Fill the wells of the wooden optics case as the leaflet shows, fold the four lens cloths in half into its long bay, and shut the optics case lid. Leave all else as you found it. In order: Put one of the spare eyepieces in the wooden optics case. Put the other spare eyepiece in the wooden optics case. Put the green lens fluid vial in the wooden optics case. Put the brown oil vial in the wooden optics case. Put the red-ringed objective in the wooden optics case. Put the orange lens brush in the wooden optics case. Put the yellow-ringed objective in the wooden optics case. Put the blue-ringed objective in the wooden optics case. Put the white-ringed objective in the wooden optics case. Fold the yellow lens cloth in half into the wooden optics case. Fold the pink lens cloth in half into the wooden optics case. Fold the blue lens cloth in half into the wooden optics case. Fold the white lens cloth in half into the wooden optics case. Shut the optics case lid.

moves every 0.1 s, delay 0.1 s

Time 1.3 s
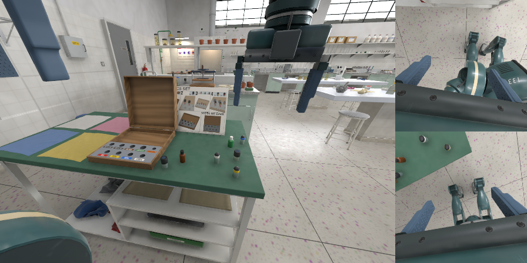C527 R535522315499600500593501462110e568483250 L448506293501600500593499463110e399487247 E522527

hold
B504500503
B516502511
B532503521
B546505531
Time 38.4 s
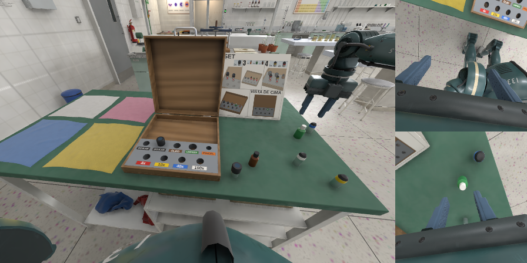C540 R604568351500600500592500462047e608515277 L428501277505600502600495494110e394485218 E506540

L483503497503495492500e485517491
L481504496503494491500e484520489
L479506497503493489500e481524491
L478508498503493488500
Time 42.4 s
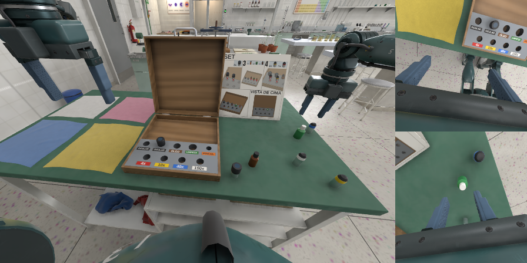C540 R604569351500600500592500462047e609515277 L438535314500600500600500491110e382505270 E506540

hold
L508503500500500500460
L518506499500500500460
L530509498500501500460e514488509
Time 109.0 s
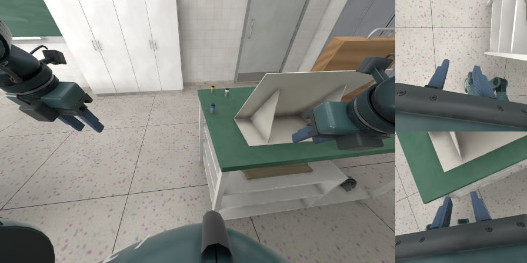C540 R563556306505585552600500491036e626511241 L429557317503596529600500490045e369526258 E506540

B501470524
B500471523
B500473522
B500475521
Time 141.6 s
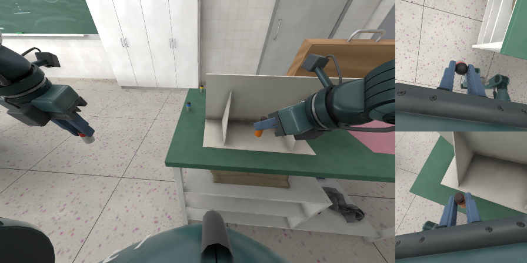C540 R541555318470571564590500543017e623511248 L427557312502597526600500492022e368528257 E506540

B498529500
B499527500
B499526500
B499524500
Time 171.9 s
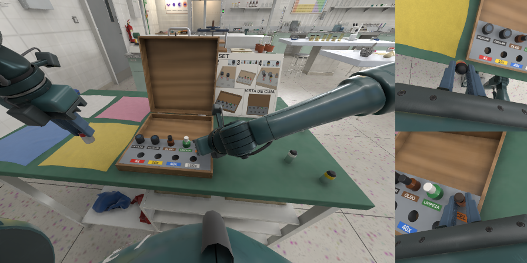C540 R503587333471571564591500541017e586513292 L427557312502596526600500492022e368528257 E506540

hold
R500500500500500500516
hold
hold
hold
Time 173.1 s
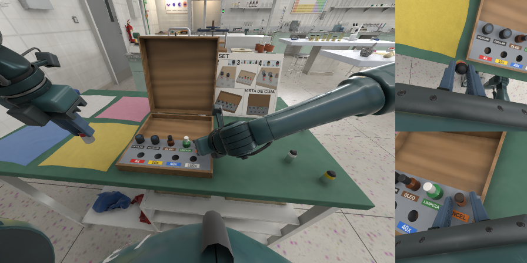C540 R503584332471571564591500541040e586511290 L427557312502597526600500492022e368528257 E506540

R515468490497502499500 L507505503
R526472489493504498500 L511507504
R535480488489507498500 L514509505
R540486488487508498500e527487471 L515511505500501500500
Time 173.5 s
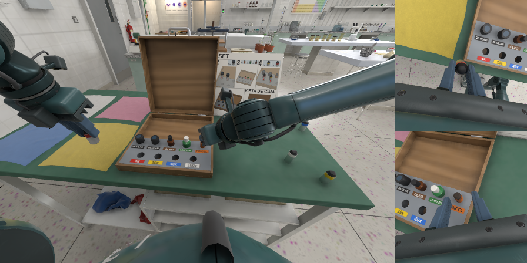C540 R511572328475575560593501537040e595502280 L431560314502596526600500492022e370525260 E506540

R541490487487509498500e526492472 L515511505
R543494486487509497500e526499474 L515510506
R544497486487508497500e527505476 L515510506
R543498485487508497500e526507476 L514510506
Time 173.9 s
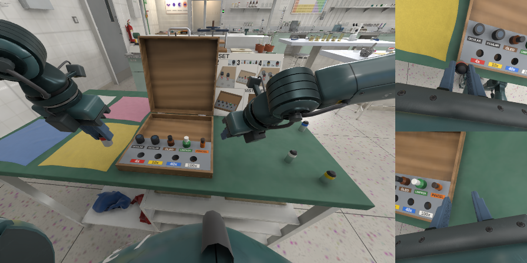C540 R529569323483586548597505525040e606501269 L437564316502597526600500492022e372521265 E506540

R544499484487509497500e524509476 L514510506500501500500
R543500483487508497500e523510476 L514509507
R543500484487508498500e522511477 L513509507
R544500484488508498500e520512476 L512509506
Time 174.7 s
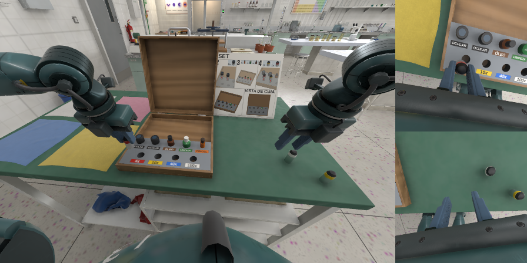C540 R564568309496598518600504502040e624512249 L448572321502597526600500491022e379516274 E506540

R544502488491506498500 L505510503
R543505489492505498500 L504511502500501500500
R542508490493504498500 L503511501
R537509492495503498500 L503510501
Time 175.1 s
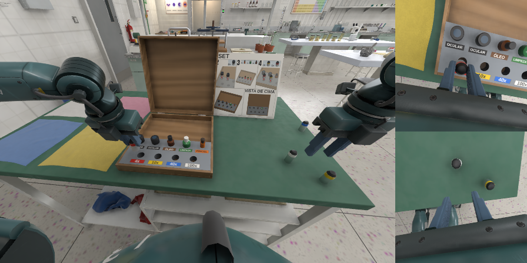C540 R582570304498600506600502494040e629521241 L450577322502597526600500490022e380516277 E506540

R531509493496503498500 L501509501
R523507496497502499500 L501506500
R515505497498501499500 L500504500e501498500
R508502499 L500502500
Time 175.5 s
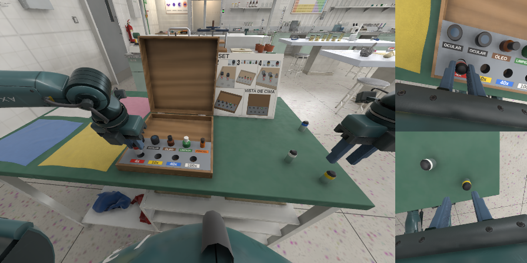C540 R594573301499600500600501491040e631527236 L451580322503597526600500490022e381516278 E506540

hold
hold
hold
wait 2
L501501499
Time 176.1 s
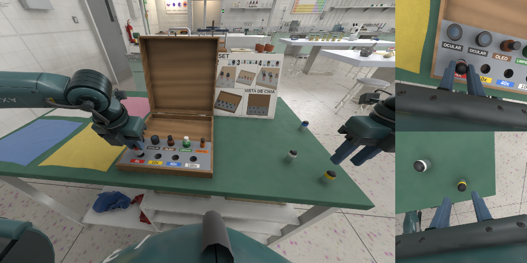C540 R595573301500600500600500491040e631527236 L451581322502597526600500490022e381516278 E506540

L502503499
L502504499
L500504500
L500504500
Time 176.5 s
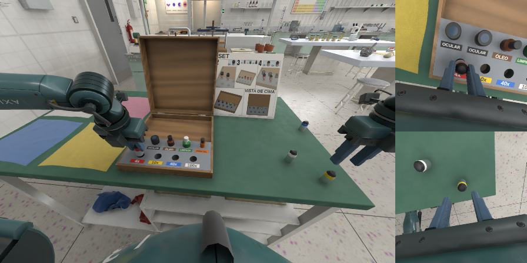C540 R595573301500600500600500491040e631527236 L451582322502597526599500490022e381516278 E506540

L500504500
L500503500
L500503500
L500504500
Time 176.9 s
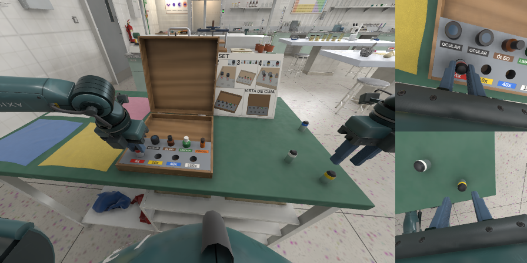C540 R595573301500600500600500491040e631527236 L451583322503597526600500490022e381517279 E506540

L500504500
L500504500
L500505500
L500505500
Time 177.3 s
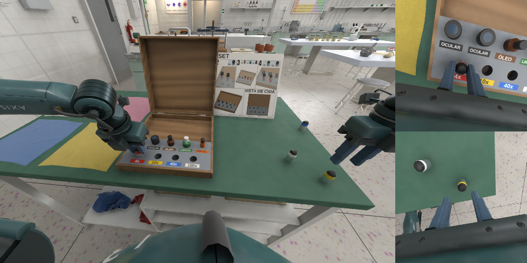C540 R595573301500600500600500491040e631527236 L451585322502597526600500490022e381518279 E506540

L500505500
L500506500
L500506500
L500505500
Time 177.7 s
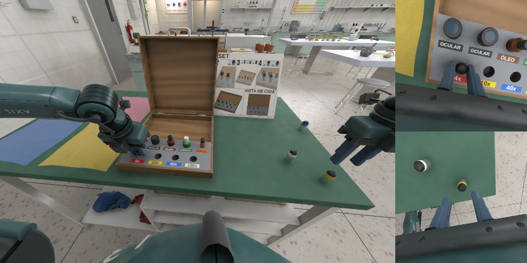C540 R595573301500600500600500491040e631527236 L451588322502597526600500490022e381518280 E506540

L500503500
hold
hold
hold
L500500500500500500516
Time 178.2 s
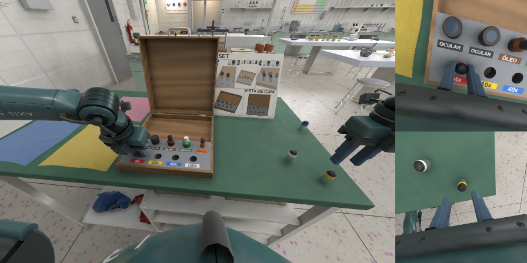C540 R595573301500600500600500491040e631527236 L451589322502597526600500490022e381519280 E506540

hold
hold
hold
hold
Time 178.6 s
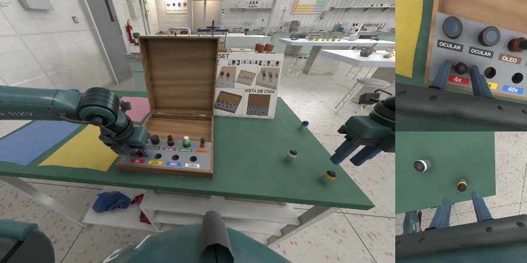C540 R595573301500600500600500491040e631527236 L451589322502597526600500490038e381519280 E506540

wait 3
R501504500 L500491498500500500503
R502508500 L499480497
R502513500 L497468497500497499500e496490488
R501516500500501500500e502509499 L493463498499494499500
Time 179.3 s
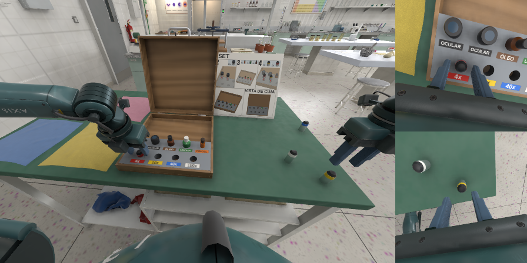C540 R596575301500600500600500491040e632528236 L451583321503597526600500490041e380517278 E506540

R501514500e502510499 L487469499497490498500
R501510500 L483479500496487497500
R500506500 L480487501496485497500
R500505500 L480490502496484497500
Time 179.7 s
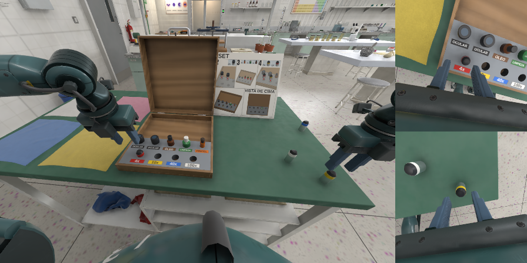C540 R596580301500600500599500490040e632531236 L445571321502597522600496506041e377517272 E506540

R500505500 L480492502496483497500
R500505500 L480493502496483497500
R500505500 L480494502496484497500
R500505500 L479494502497484498500
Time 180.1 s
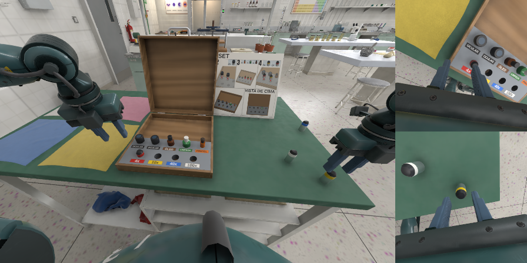C540 R596582301500600500599500490040e632531236 L437568321502599517595493530041e374520268 E506540

R500505500 L479494502497483499500
R500505500 L479494502497483499500
R500506500 L479494502496484499500e497500493
R499506500 L479495502496484498500
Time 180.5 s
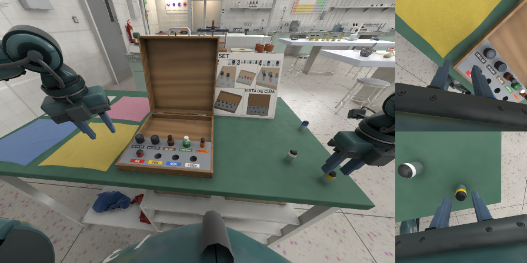C540 R596585301500600500599500490040e632532236 L428565322501599512585493552041e372522265 E506540

R500505500 L480495503497483499500
R500505500 L479496503497483499500
R500505500e501507500 L479495503497484499500
R500505500e501507500 L479496503497484499500
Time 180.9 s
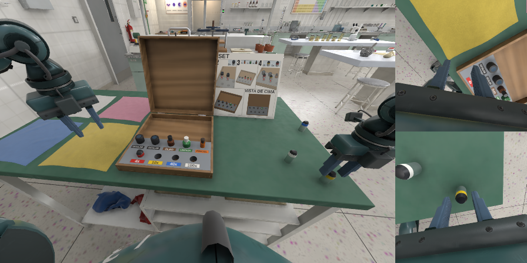C540 R596587301500600500599500490040e632533236 L419564323501600507570494571041e371524262 E506540

R500504500e501503499 L480497504497484500500
R500503500e500498499 L480498504497483500500
R500504500e501500498 L482498503497485500500
R500503500 L484499502497488500500
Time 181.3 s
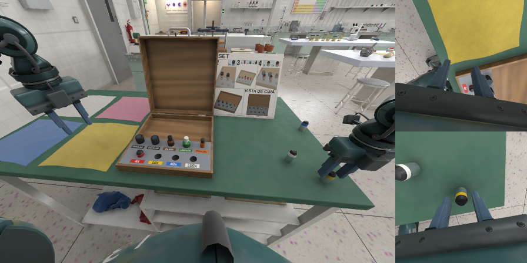C540 R596589301500600500599500490040e633534236 L410562325500600503551497586041e370525262 E506540

R500502500 L489499502498491500500
R500501500 L492500501499494500500
L496500501
L499500501500499500500
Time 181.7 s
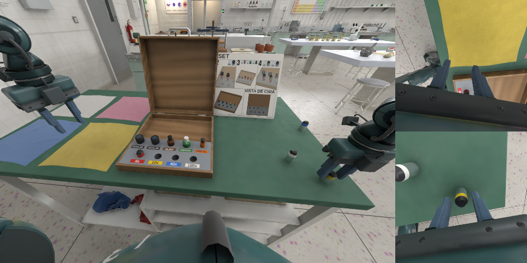C540 R596590301500600500599500490040e633534236 L406562326500600500541500591041e370525261 E506540

hold
hold
R500500500500500501495
hold
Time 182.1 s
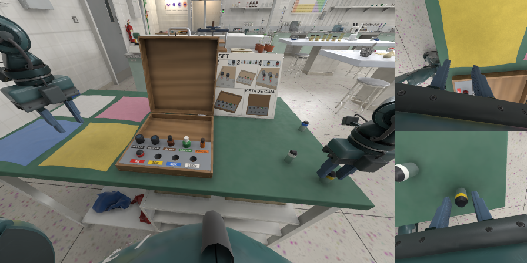C540 R596590301500600500599500490040e633534236 L406562326500600500540500592041e370525262 E506540

hold
R500500500500500500495
hold
R500500500500500500495
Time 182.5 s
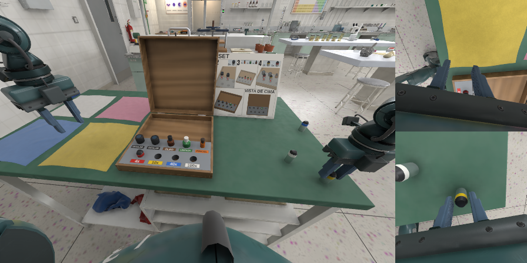C540 R596590301499600500599501490030e633534236 L406562326500600500540500592041e370525262 E506540

hold
R500500500500500500495
hold
R500500500500500500495
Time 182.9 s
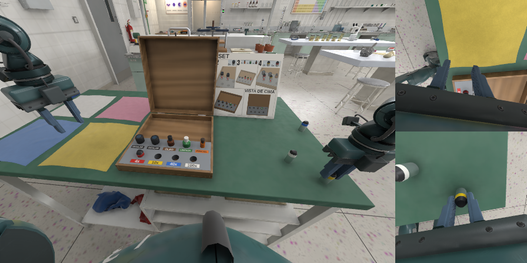C540 R596590301499600500599501490022e633534236 L406562326500600500540500592041e370525262 E506540

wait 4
R500491500500499499500 L500500500500497500500
R500480500 L500500500500494500500
R498471501 L500500500500489501500
R493469501 L500500500500485501500
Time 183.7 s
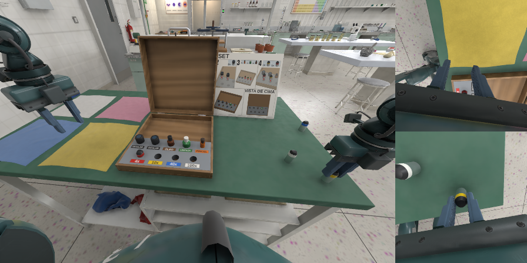C540 R596584301500600500600500490022e632533236 L406562326500600500535500594041e370525262 E506540

R480473503 L500500500500484500500
R467480505e492478522 L500500500500485500500
R459486507e489475527 L500500500500485500500
R456491507e487477529 L500500500500485500500
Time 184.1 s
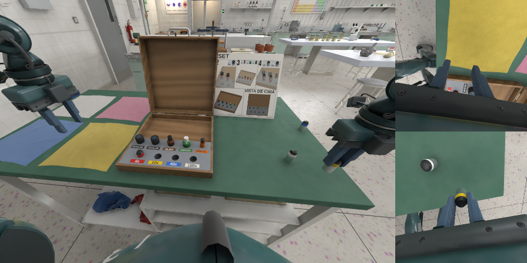C540 R586574303501600500600499491022e629525244 L406562326500600500513500599041e370525262 E506540

R455496506e485479530 L500500500500484500500
R455498506 L500500500500484500500
R455499506 L500500500501484500500
R454499506 L500500500501483500500
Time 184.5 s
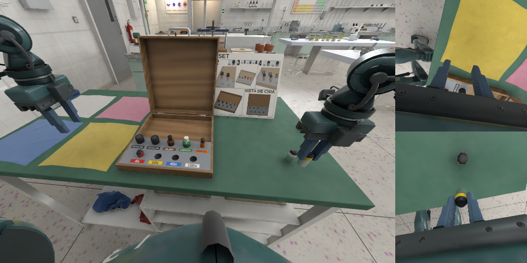C540 R568572306501600500600499490022e622516258 L406562326500600500490500599041e370525262 E506540

R455499506e474482531 L500500500500483500500
R454499507e471482531 L500500500500483500500e501496499
R454500507e470485530 L500500500500484500500
R454500506e467488530 L500500500500484500500
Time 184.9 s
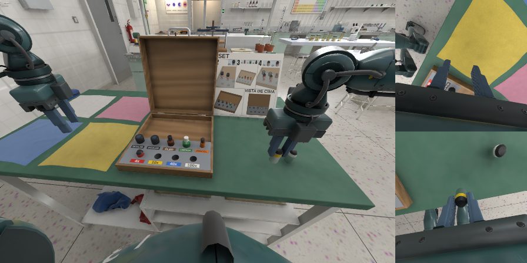C540 R549572308501600500600499490022e610509271 L406562326499600500466500594041e371524262 E506540

R454499506e465489528 L500500500500484500500
R453499506e463491526 L500500500500484500500e499505501
R453500506e462492524 L500500500501484500500
R453500507e460493522 L499501500500484500500
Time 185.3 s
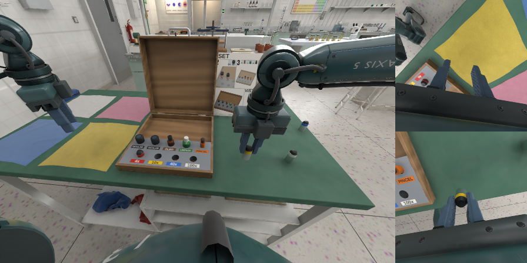C540 R529572311501600500600499490022e594505283 L406562326499600500445500583041e370525262 E506540

R454500507 L500500500500484500500
R454500506 L500500500500484500500
R454500506 L500500500501484500500
R454499507 L500500500501484500500
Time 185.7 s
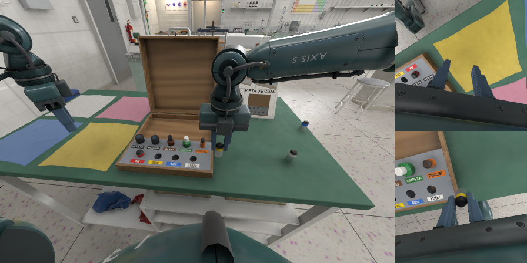C540 R510572314501600500600499490022e577504291 L406562326499600500427500568041e370525262 E506540

R454500507e457500510 L500500500500484500500
R455501507 L500500500500484500500
R455501507 L500500500500484500500
R455502507 L500500500500484500500
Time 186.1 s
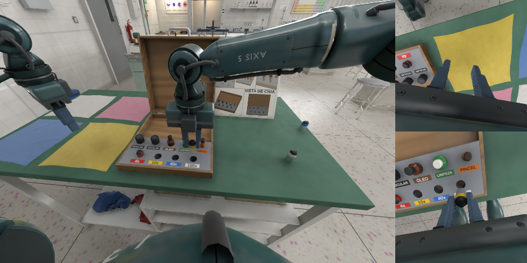C540 R491572317501600500600499490022e558506295 L406562326499600500413499549041e370525262 E506540

R454504507 L500500500500484500500
R456507507 L500500500500485500500
R464510505 L500500500500486500500
R473513504 L500500500500488500500
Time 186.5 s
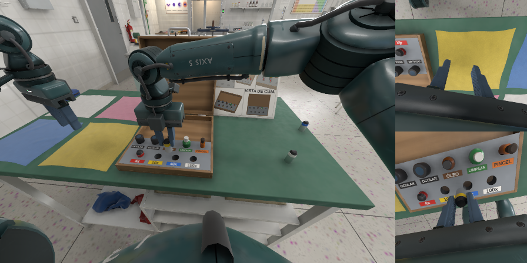C540 R472574320501600499600499490022e540511296 L406562326499600500404499528041e371525262 E506540

R484514502 L500500500500492500500
R491513501 L500500500500496500500
R497508501 L500500500500498500500
hold
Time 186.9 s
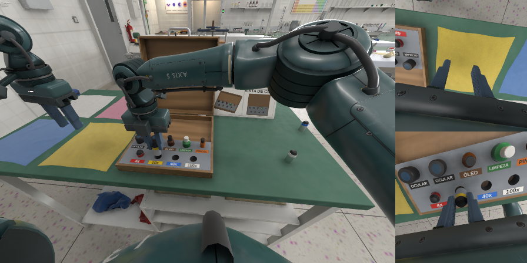C540 R466580320501600500600499490022e535515296 L406562326499600500402499518041e370525262 E506540

hold
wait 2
R500500499
R500501498
R500503499
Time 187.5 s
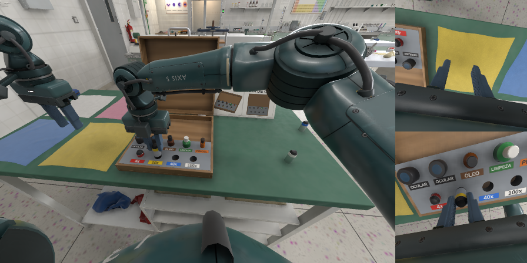C540 R466580320501600500600499490022e535515296 L406562326499600500402499518041e370525262 E506540

R500503500
R500503500
R500503500e501497498
R500504500
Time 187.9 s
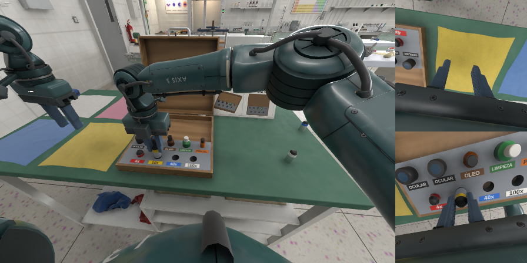C540 R466581320500600500600499490022e535515296 L406562326499600500402499518041e370525262 E506540

R500503500
R500504500
R500504500
R500504500
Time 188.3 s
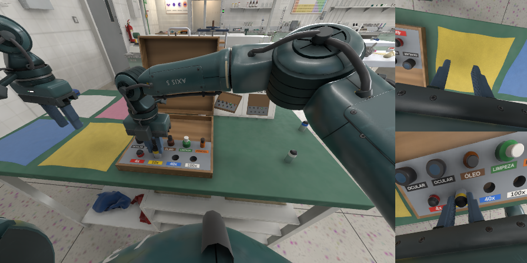C540 R466583320501600500600499490022e535515296 L406562326499600500402500518041e370525262 E506540

R500505500
R500506500
R500506500
R500505500
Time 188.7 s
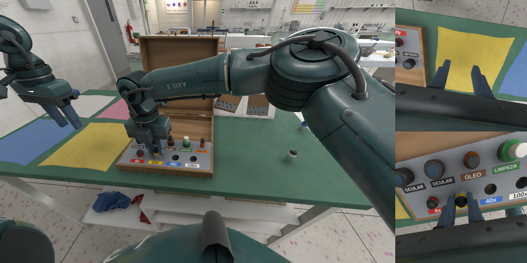C540 R466585320501600500600499490022e535516296 L406562326499600500402499518041e370525262 E506540

R500505500
R500505500
R500504500
hold
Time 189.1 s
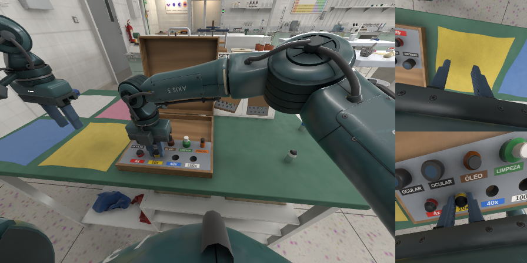C540 R466587320501600500600499490022e535517297 L406562326499600500402499518041e370525262 E506540

hold
R500501500500500500516
hold
hold
hold
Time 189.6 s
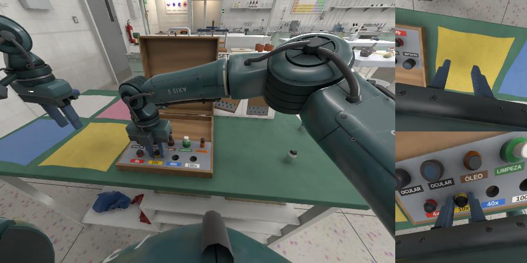C540 R466588320501600500600499490036e535517297 L406562326499600500402499518041e370525262 E506540

hold
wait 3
R500490500501500500503 L500500500501498499500
R500480500 L500500500501495499500
R501470500500500501500 L500499500500490499500
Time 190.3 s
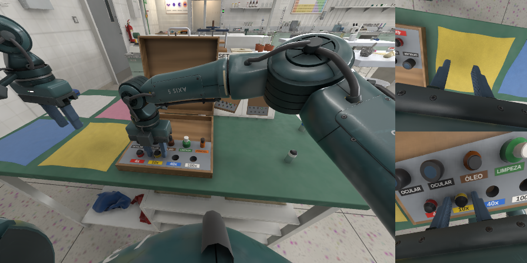C540 R466585320500600501600500490041e535515296 L406562326500600500401500516041e370525262 E506540

R505467501 L501499501500487500500
R519472501500501500500 L501500501500485500500
R533481502500503500500 L500500500500485500500e501495499
R543489503500504500500 L500500500500487500500
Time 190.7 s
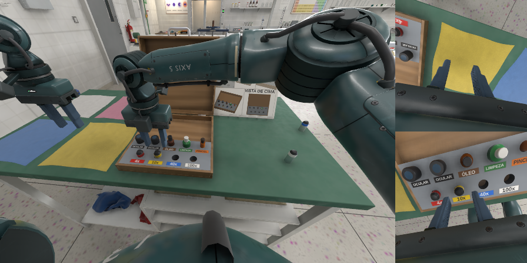C540 R471573320500600501599500489041e543509295 L406562326501600500400501497041e370524262 E506540

R546492503500503500500 L500499500500488500500
R547494503500503499500e543489496 L500500500500488500500
R548496504499504499500e542491494 L500500500500488500500
R547497506499504500500e541495494 L500500500500488500500
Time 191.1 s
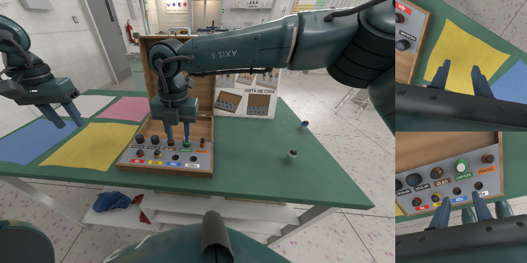C540 R490570322500600501599500484041e561505294 L406562326501600500402501479041e370524262 E506540

R547498507500504500500e540498493 L500500500500486500500
R547499509500504500500e538499491 L500500500500485500500
R546499510500505499500 L500500499500485500500
R545499512500505499500 L500500500500485500500
